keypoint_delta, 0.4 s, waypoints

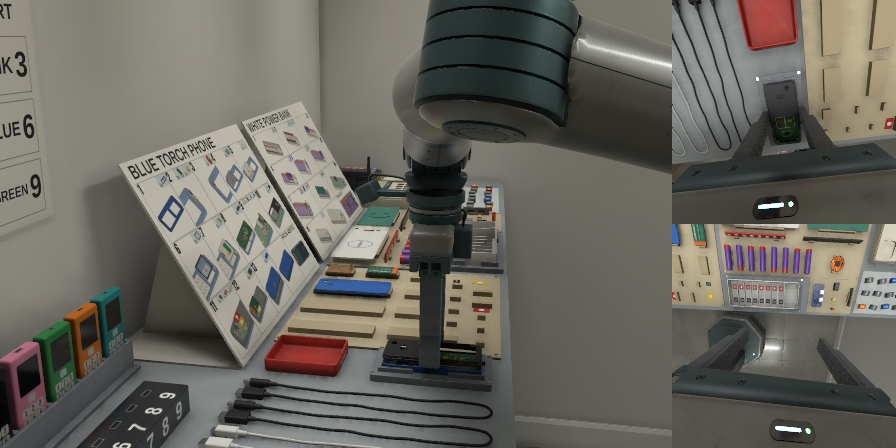R 355 179 1390, 0 100 0, 31 0 95, 128. L 117 381 828, 0 100 0, 21 0 98, 55. Base. Camera 412, 0 26 97, 100 1 0

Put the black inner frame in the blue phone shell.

R500500500500500500500500500 L500506500499500495500500504 B500500500
